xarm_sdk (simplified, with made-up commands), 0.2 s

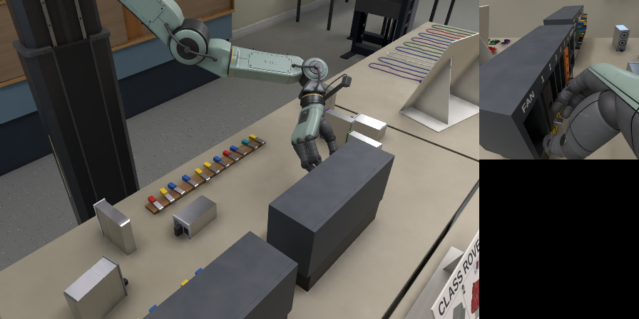R 666 314 126, 64 3 -77, 6 -100 0, 38, tips 20 28 149, 29 84 150, 8 85 150, -14 48 79. Base. Camera 1099 -402 754, -59 54 -60, 68 73 0
arm.set_servo_cartesian([666.0, 314.1, 126.0, 179.8, -40.0, 3.4])
arm.set_gripper_position(278)
arm.move_thumb(19.6, 27.6, 148.5)
arm.move_index(28.7, 83.6, 149.5)
arm.move_middle(8.0, 85.2, 149.7)
arm.move_ring(-13.7, 48.1, 79.2)
base.move(0.0, 0.0, 0.0)

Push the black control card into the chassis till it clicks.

arm.set_servo_cartesian([641.8, 308.3, 124.3, 179.8, -40.3, 6.0])
arm.set_gripper_position(419)
arm.move_thumb(19.6, 17.8, 148.5)
arm.move_index(33.3, 98.3, 150.0)
arm.move_middle(8.0, 94.5, 149.7)
arm.move_ring(-13.7, 48.7, 78.9)
base.move(0.7, 0.0, -0.1)
